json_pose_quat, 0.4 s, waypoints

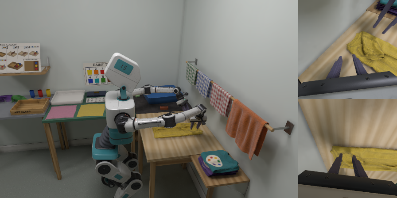R 641 -93 77, 8 41 -91, -99 12 -3, 40. L 674 119 67, 38 -44 -81, -70 -71 5, 42. Base. Camera -12 -1416 1024, 17 88 -44, 98 -18 2
{"right": {"position": [0.641, -0.093, 0.077], "rotation": [0.169, -0.650, 0.729, 0.132], "gripper": 0.040}, "left": {"position": [0.674, 0.119, 0.067], "rotation": [0.137, 0.883, -0.357, 0.272], "gripper": 0.042}, "base": [0.000, 0.000, 0.000]}

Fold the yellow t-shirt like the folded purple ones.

{"right": {"position": [0.689, -0.089, 0.056], "rotation": [0.271, -0.470, 0.824, 0.160]}, "left": {"position": [0.721, 0.062, 0.047], "rotation": [0.167, 0.854, -0.392, 0.300]}}
